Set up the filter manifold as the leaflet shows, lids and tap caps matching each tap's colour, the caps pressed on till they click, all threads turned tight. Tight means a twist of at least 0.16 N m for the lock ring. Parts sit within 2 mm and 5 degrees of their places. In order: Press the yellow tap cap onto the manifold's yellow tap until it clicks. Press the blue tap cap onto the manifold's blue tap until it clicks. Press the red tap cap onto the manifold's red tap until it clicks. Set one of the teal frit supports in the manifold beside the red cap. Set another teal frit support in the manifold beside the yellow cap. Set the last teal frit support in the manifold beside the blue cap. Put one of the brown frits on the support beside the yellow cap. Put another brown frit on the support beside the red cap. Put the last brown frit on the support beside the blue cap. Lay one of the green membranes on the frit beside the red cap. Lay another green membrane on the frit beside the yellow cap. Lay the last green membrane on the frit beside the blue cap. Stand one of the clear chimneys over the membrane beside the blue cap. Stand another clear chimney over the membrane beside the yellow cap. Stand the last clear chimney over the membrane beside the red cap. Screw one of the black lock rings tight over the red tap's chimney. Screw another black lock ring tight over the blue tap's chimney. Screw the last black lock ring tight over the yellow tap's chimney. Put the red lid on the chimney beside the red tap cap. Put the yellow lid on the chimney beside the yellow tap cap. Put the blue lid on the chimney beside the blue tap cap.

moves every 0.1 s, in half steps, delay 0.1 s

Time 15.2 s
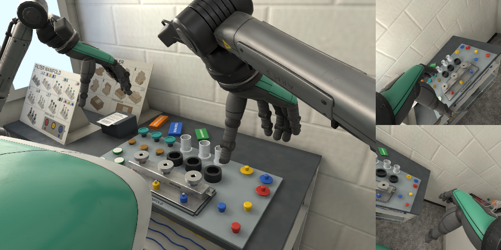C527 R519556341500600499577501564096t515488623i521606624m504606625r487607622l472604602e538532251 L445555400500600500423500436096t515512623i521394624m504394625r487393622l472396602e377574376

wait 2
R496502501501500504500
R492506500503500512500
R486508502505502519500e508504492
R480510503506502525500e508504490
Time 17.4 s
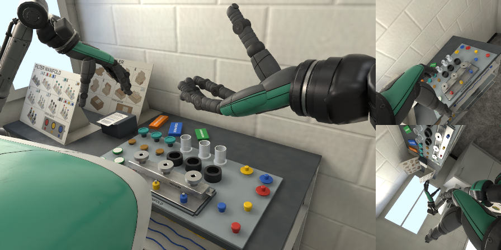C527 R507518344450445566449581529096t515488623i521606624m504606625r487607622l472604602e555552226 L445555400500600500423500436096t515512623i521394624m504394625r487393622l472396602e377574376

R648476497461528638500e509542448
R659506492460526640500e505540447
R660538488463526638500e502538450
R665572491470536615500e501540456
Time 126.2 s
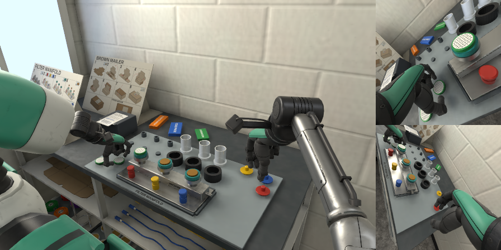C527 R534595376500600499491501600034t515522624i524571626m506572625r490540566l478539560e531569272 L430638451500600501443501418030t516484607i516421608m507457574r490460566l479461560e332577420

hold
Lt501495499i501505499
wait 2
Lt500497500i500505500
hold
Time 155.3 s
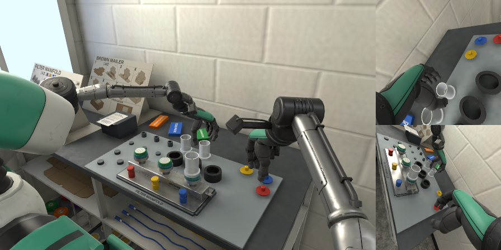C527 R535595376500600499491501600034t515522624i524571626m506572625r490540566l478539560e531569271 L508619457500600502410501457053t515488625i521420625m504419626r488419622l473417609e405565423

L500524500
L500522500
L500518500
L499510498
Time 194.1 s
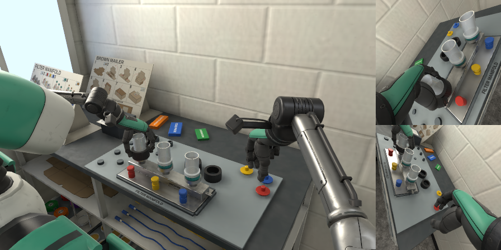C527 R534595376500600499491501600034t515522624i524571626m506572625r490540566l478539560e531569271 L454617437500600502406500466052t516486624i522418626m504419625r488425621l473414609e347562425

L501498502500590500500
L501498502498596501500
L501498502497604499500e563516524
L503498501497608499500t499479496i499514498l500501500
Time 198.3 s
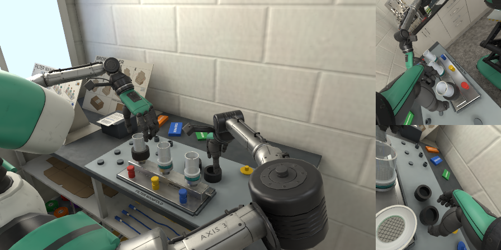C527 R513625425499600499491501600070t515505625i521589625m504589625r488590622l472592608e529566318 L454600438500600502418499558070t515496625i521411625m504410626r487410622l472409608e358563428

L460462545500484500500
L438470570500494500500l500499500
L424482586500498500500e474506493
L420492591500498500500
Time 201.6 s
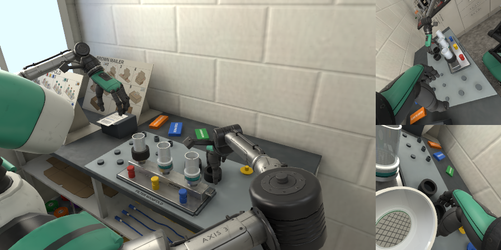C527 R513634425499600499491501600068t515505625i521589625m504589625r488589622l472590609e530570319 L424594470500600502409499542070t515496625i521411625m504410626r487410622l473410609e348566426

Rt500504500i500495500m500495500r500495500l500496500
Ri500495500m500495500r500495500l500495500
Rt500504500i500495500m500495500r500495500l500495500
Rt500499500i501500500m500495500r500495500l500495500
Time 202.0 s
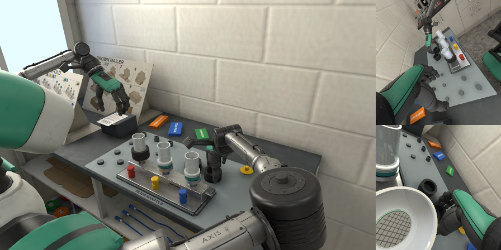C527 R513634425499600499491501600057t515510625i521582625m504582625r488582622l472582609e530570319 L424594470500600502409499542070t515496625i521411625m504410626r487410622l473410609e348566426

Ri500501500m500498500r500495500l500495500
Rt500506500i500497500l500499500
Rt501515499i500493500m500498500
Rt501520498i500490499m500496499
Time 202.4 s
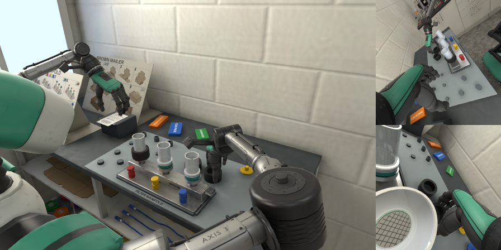C527 R513634425499600499491501600055t515510625i521581625m504579626r488576622l472576609e530570319 L424594470500600502409499542070t515496625i521411625m504410626r487410622l473410609e348566426

Rt501517498
R500490500500494500500t501518497i499488498m500493498r500497500l500498500
R500474500500486500500t501517498
R499454498500468500500
R498436497500448500500t501518498i500489499
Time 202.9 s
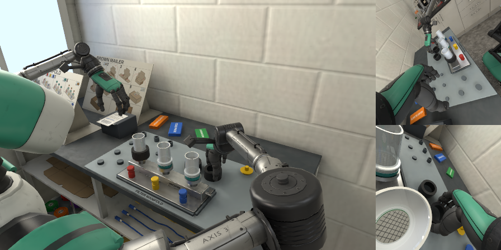C527 R513632425499600499486501599053t515512624i521580625m504579625r488574622l472576609e530570319 L424594470500600502409499542070t515496625i521411625m504410626r487410622l473410609e348566426

R496426493500434500500
R492424491500430500500e488500526
R488426489500428500500e481492538
R485424484500428500500e477488545
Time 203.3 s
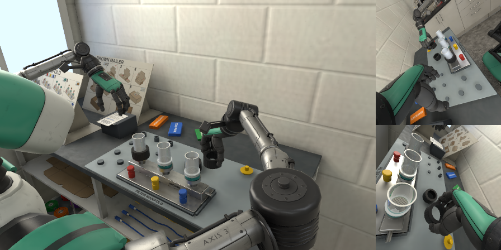C527 R512617424499600499445500584053t515512624i521580625m504579625r488573622l472575609e529572322 L425594470500600502409499542070t515496625i521411625m504410626r487410622l473410609e348566426

R481428477500428500500e474486545
R476430473500428500500e468480546 Le500494496
R470436467499428498500
R464446459499428498500
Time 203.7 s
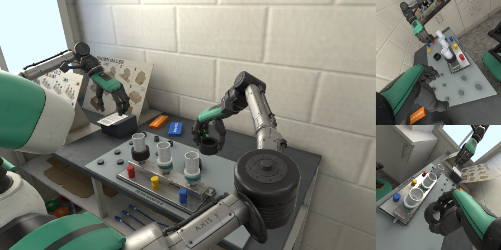C527 R508602420499600500410499544053t515512624i521580625m504579625r488573622l472575609e524569331 L424594470500600502409499542070t515496625i521411625m504410626r487410622l473410609e348565426

R458460453497430499500
R455476448497430499500e485492514
R461496454499438498500e493496507
R473514468499454498500e496502505
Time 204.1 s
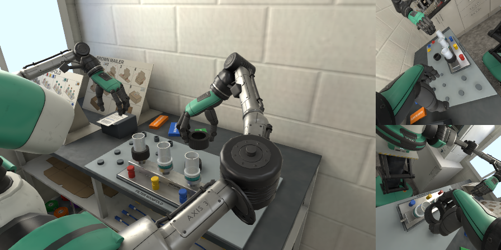C527 R500593410499600500400499493053t515512624i521580625m504579625r488573622l472575609e519566336 L424594470500600502409499542070t515496625i521411625m504410626r487410622l473410609e348565426

R485518484497472499500
R494512494
hold
hold
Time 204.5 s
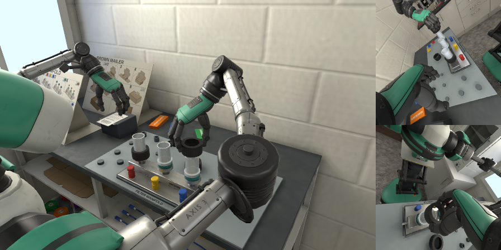C527 R496595406499600499405499470053t515512624i521580625m504579625r488573622l472575609e519567337 L424594470500600502409499542070t515496625i521411625m504410626r487410622l473410609e348565426

hold
R501510497
R501522497499500498500
R502536499
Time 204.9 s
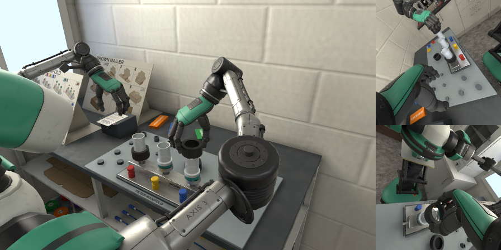C527 R496597405500600499404499470053t515512624i521580625m504579625r488573622l472575609e519567337 L424594470500600502409499542070t515496625i521411625m504410626r487410622l473410609e348565426

R500544500
R500552500
R500556500
R502554499e508522495
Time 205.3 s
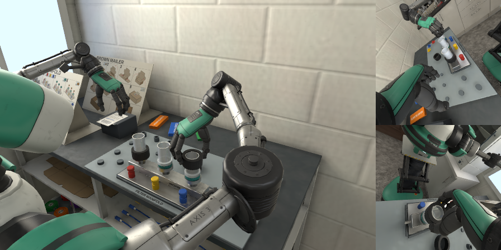C527 R496607406500600498404500470053t515512624i522580625m503579625r488573622l472575609e521572336 L424594470500600502409499542070t515496625i521411625m504410626r487410622l473410609e348565426

R502550499e507516493
R499536498
R499522498
R499510498
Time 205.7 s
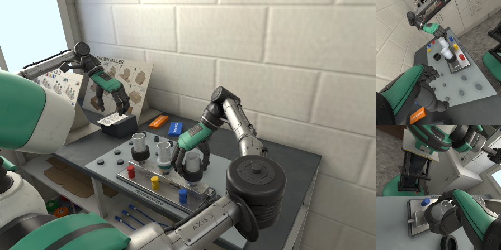C527 R496617405500600498404500470053t515512624i522580625m503579625r488573622l472575609e522576335 L425594470500600502409499542070t515496625i521411625m504410626r487410622l473410609e348565426

hold
hold
R501502497502526499500t502520497i499488499m501493499
R501502497503556501500t502522497i499487499
R501502497503584501500e544498423
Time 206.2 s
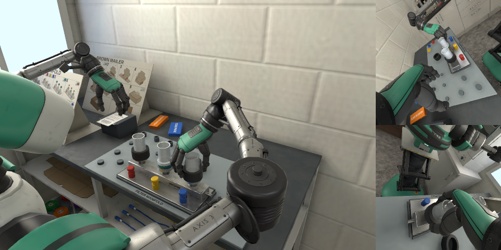C527 R496617405501600499403500477053t514512624i522580625m504579625r488573622l472575609e523576333 L424594470500600502409499542070t515496625i521411625m504410626r487410622l473410609e348565426

R501502497500602500500
R502502499500612500500m501492498e537484401
R500502500501612502500t504522496i498486498
R499502498501606502500
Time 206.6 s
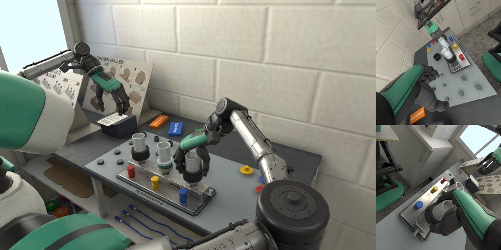C527 R496617405501600499411501545052t514513624i521580626m504579626r488573622l472575609e532575316 L424594470500600502409499542070t515496625i521411625m504410626r487410622l473410609e348565426

R499502498501602502500e508464441
R499502498502598499500
R499500498500594500500
R497500499500594500500
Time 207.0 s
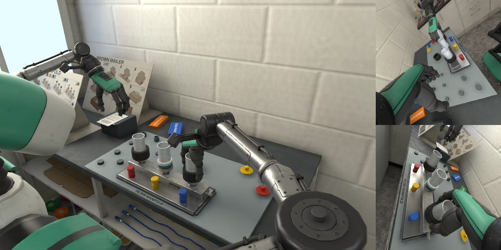C527 R496618405500600499465501594052t515513624i521581625m504579625r488573622l472575609e533568303 L424594470500600502409499542070t515496625i521411625m504410626r487410622l473410609e348566426

R497502499500598500500e484456524
R498500501500604500500
R498500501500608500500e469456567
R498500501502612499500
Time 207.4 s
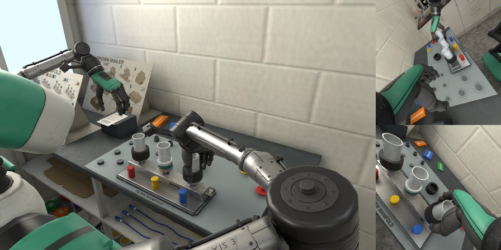C527 R497618405499600499535501593052t515513624i521581625m504579625r488573622l472575609e530560308 L425594470500600502409499542070t515496625i521411625m504410626r487410622l473410609e348565426

R498500501499612498500e450468593
R498500501499612498500
R500500500499614498500e443490590
R500500500499614498500e436486583
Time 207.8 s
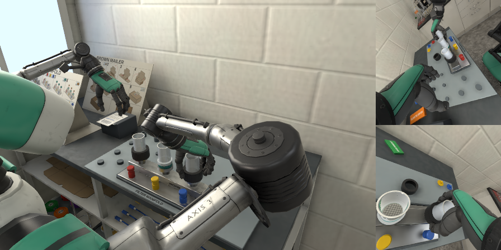C527 R497618405499600500592501539052t515513624i520580625m504579625r488573622l472575609e521554325 L424594470500600502409499542070t515496625i521411625m504410626r487410622l473410609e348565426

R500500500498614501500e424472574
R500500500500614500500e432486564
R500500500499614498500e446510557
R500500500498608501500e455516549
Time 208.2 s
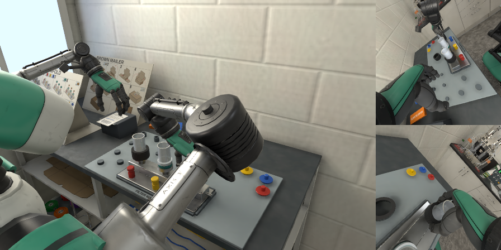C527 R497618405500600500591500458052t515512624i521580625m504579625r488573622l472575609e508550340 L424594470500600502409499542070t515496625i521411625m504410626r487410622l473410609e348565426

R500500500500588500500e465508531
R500500500500564500500e474502519
R500500500500534500500
hold
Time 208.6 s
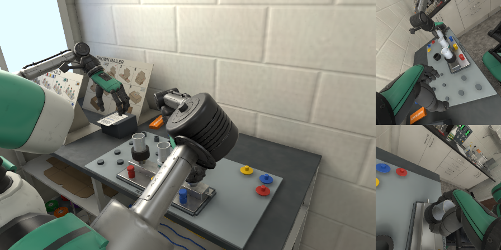C527 R497618405500600499547499412052t515512624i520580625m504579625r488573622l472575609e501552348 L424594470500600502409499542070t515496625i521411625m504410626r487410622l473410609e348565426

hold
R501498502500498500500t501516498i500490499m501494499
R501498502500496500500t500505500i500497500m500498500
R503500501500488500500t500499500i500501500m500501500r500501500l500501500
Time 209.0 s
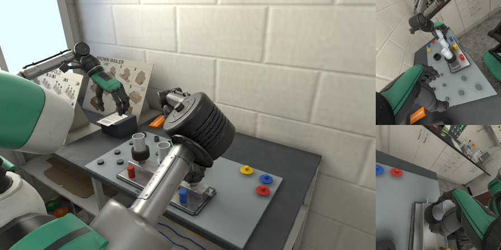C527 R497618405500600499544499410053t515512624i521581625m504579625r488573622l472575609e500552348 L424594470500600502409499542070t515496625i521411625m504410626r487410622l473410609e348565426

R503500501500474500500t500498500i500501500m500501500r500502500l500502500
R501500502500440500500t500498500i500502500m500502500r500503500l500503500e505472478
R500498500500406500500t500498500i500502500m500502500r500503500l500503500
R499498498500390500500t500494500i500506500m500506500r500508500l500508500
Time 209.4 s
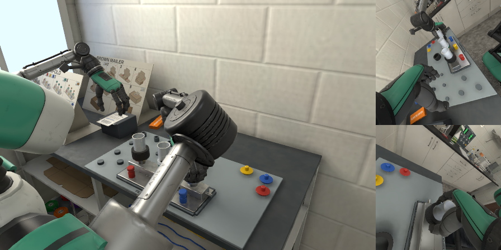C527 R497618405500600499556499417057t515510624i521582625m504581626r488574622l472577609e501550346 L424594470500600502409499542070t515496625i521411625m504410626r487410622l473410609e348565426

R497498499500388500500m501507500r500513500l501510500e536466442
R499498498500388500500t500497500
R499498498500388500500m500502500l501503500e549480424
R499500498500386500500
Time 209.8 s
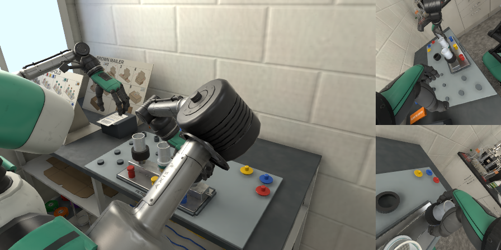C527 R497618405500600499600500493068t515505624i521588625m504588626r488587622l473588609e508543335 L424594470500600502409499542070t515496625i521411625m504410626r487410622l473410609e348565426

R499500498500388500500l500501500e560508412
R499500498500388500500l500502500
R501500497500388500500l500502499e555534415
R502500499500394500500
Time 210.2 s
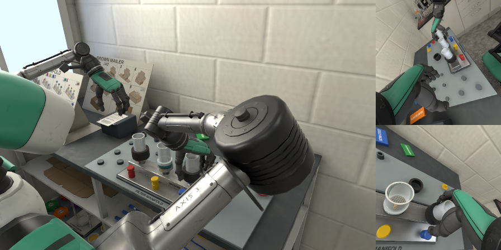C527 R496618405500600499572501570068t515505624i521588625m504589626r488589622l473589609e520544317 L424594470500600502409499542070t515496625i521411625m504410626r487410622l473410609e348565426

R502500499501400502500
R503502501499408503500l499503499
R506500501499414503500
R503500501499416503500e525564491 L500500500
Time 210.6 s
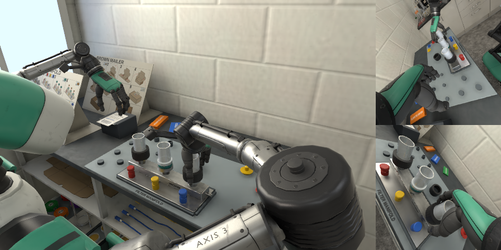C527 R496618405501600499504501600068t515505624i521588625m504589626r488589622l474587610e529554304 L424594470500600502409499542070t515496625i521411625m504410626r487410622l473410609e348565426

R503500501499414503500e524586511 Le500500500
R504502500498410501500e516590530
R503504498498402501500
R500502500500392500500
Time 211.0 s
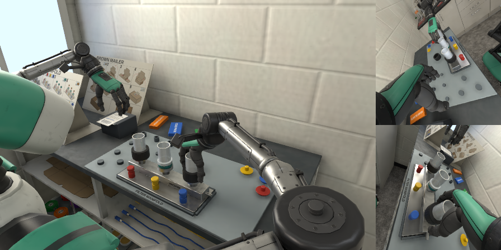C527 R497618405500600499444501583068t515505624i521588625m504588626r488589622l473588610e533570306 L424594470500600502409499542070t515496625i521411625m504410626r487410622l473410609e348565426

R498500501500386500500e476522586
R498500501498386501500
R500500500498402501500
R500500500500424500500e464502570
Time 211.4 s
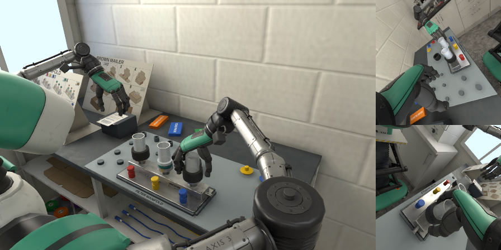C527 R497618405500600499401500516068t515505624i521588625m504588626r488589622l473588610e529576323 L425594470500600502409499542070t515496625i521411625m504410626r487410622l473410609e348565426

R499498498499452498500
R499498498499480498500
hold
hold
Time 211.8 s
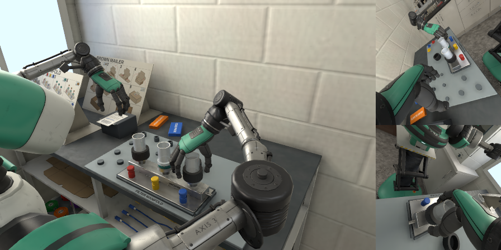C527 R496618405500600499403500478068t515505624i521588625m504588626r488589622l473588610e524577333 L424594470500600502409499542070t515496625i521411625m504410626r487410622l473410609e348565426

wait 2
Rt500504500i500497500m500497500r500497500l499500500
R498498501500504500500t500506500i500495500m500495500r500495500l499498500
R498498501500506500500m500495500l499499499
R500498500500508500500t500505500i500495500m500495500r500495500l500501499
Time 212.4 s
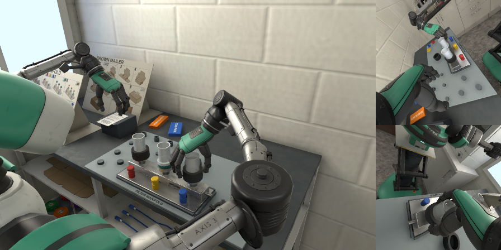C527 R496618405500600499402500480061t515509624i521585625m504585626r488585622l473584611e524576333 L424594470500600502409499542070t515496625i521411625m504410626r487410622l473410609e348565426

R500500500500512500500t500505500i500495500m500495500r500495500
R499500498500518500500i500495500m500495500r500495500l499503498
R499500498502534499500t500501500i500499500m500499499r500495500l499508498e519496469
R502500499502552499500t501509500i500497500m500498499
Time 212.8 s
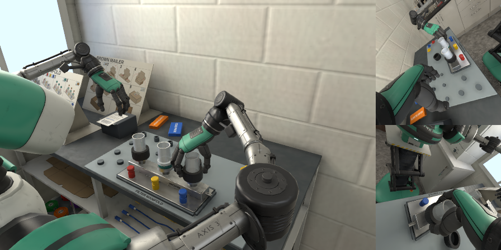C527 R496618405500600499400500491055t514511624i521581625m504581626r488579622l473583611e525577330 L424594470500600502409499542070t515496625i521411625m504410626r487410622l473410609e348565426

R502500499500576500500t502518498i500493499m500496499l499506498e532492430
R502500499501596502500t502523497i500489499m500494499
R500500500503606501500l500499500e527480412
R499498498503606501500t502522497i499487499m501492499r500498500l500498501
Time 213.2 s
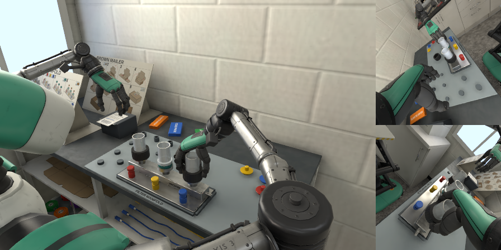C527 R497618405500600499413501549053t515514624i522582625m504581625r488577622l472590609e531575317 L425594470500600502409499542070t515496625i521411625m504410626r487410622l473410609e348565426

R497498499501602502500
R498500501501596502500t502521496i499486498e500456462
R498498501501592502500m500491498l500501500
R498498501500590500500
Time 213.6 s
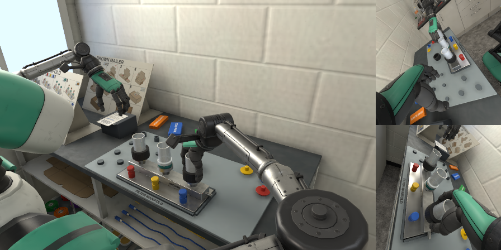C527 R497618405500600499468501595053t514514624i522581625m504581625r488575622l472588610e533568304 L425594470500600502409499542070t515496625i521411625m504410626r487410622l473410609e348565426

R498498501500592500500
R498498501500598500500
R499498503500602500500e474460557
R499498503499606498500
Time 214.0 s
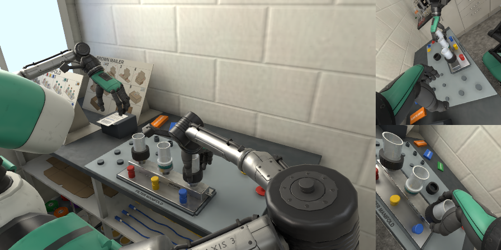C527 R496618405499600499536501593052t514514624i522581625m503581625r488575622l472588610e531560306 L425594470500600502409499542070t515496625i521411625m504410626r487410622l473410609e348565426

R499498503499608498500t504522497i498487499m501492499e456464587
R499498503501608497500
R501498502499610498500e445480589
R501498502499610498500
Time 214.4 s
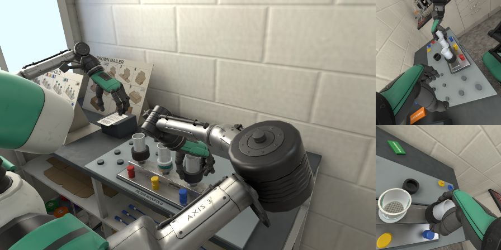C527 R497618405500600500591500541053t514513624i521581626m504581625r488575622l472588610e523553322 L424594470500600502409499542070t515496625i521411625m504410626r487410622l473410609e348565426

R501498502497608499500e436488578
R498498501497608499500e425474569
R500498500497610499500e432488562
R500498500499610498500
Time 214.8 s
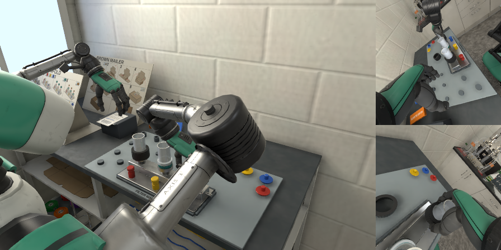C527 R497618405500600500593500464053t515513625i521581626m504580626r488575622l472588610e510550338 L424594470500600502409499542070t515496625i521411625m504410626r487410622l473410609e348565426

R500498500498602501500e457514544
R500498500498584501500
R500498500498560501500
R500498500498530501500
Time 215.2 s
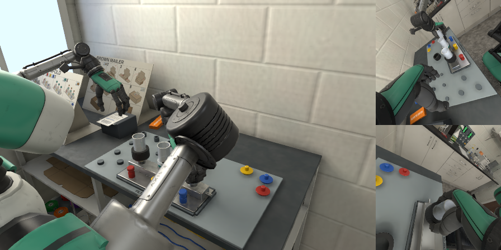C527 R497618405501600500550499414053t514513625i521581626m504581626r488575622l472588610e501552347 L424594470500600502409499542070t515496625i521411625m504410626r487410622l473410609e348565426

R500498500498510501500
hold
hold
R500498500500498500500t502515498i500492499m500495499
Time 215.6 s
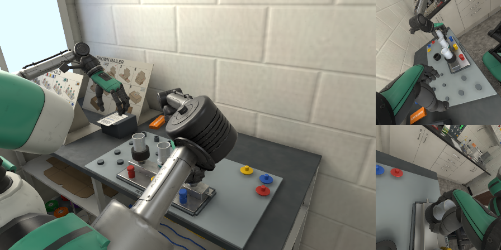C527 R497618405501600500543499410053t514513625i521581626m504581626r488575622l472588610e501554349 L424594470500600502409499542070t515496625i521411625m504410626r487410622l473410609e348565426

R500498500498494501500t501503500i500498500m500499500l500501500
R500498500498486501500t500499500i500501500m500501500r500501500
R500498500498474501500t500499500i500501500m500502500r500502500l500501500
R500498500498440501500t500499500i500502500m500502500r500503500l500502499e506474480
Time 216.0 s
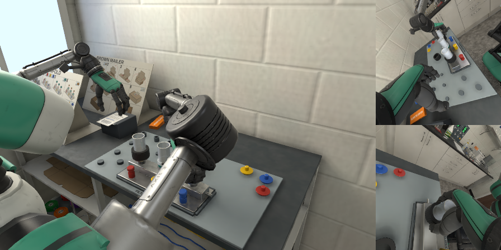C527 R497618405501600500549499413056t514511625i521582626m503582626r488575622l472589609e501553348 L424594470500600502409499542070t515496625i521411625m504410626r487410622l473410609e348565426

R497498499498406501500t500498500i500503500m500503500r500503500l500503499
R496498498500390500500t500493500i500507500m500506500r500509500l500507497e527460452
R498498497500386500500i500505500m501505500r500511500
R499498498500386500500t500496500l500504498e543472433
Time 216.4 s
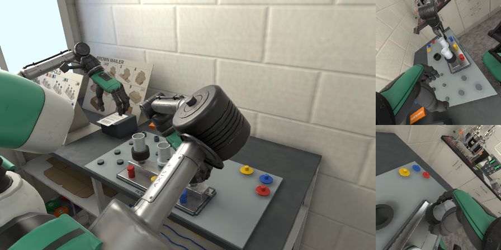C527 R497618406500600499589499454062t515509625i521586626m503585626r488580622l473591609e504547342 L424594470500600502409499542070t515496625i521411625m504410626r487410622l473410609e348565426

R499500498500388500500l499502499
R499500498500388500500l499501500e556498420
R499498498500388500500l499500500
R499500498500388500500t501501500e558522412
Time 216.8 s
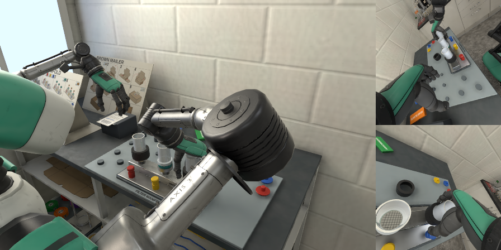C527 R497618405500600499589500545069t514504625i521589626m504588626r488588622l473591608e515543326 L424594470500600502409499542070t515496625i521411625m504410626r487410622l473410609e348565426

R499500498500388500500l500499500
R502500499500394500500
R504500500500400500500e536544442
R503500501499406503500l500498501
